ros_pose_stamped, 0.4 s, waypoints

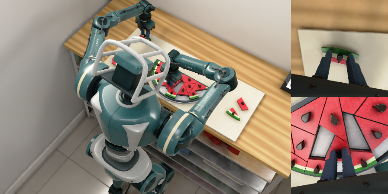R 397 31 48, -1 1 -100, -19 -98 -1, 11. L 605 339 41, 0 -1 -100, -17 -99 1, 30. Base. Camera -519 -471 1521, 44 32 -84, 58 -81 0
right_pose: {position: {x: 0.3971, y: 0.0307, z: 0.0483}, orientation: {x: -0.996, y: 0.094, z: 0.003, w: 0.005}}
right_gripper: {position: 0.0112}
left_pose: {position: {x: 0.6048, y: 0.3388, z: 0.0408}, orientation: {x: 0.996, y: -0.084, z: 0.001, w: 0.005}}
left_gripper: {position: 0.0302}
base: {forward: 0.0000, left: 0.0000, turn_left: 0.000}

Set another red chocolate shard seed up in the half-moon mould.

right_pose: {position: {x: 0.3971, y: 0.0307, z: 0.0485}, orientation: {x: -0.996, y: 0.094, z: 0.003, w: 0.005}}
right_gripper: {position: 0.0262}
left_pose: {position: {x: 0.6047, y: 0.3389, z: 0.0406}, orientation: {x: 0.996, y: -0.084, z: 0.000, w: 0.005}}
left_gripper: {position: 0.0082}
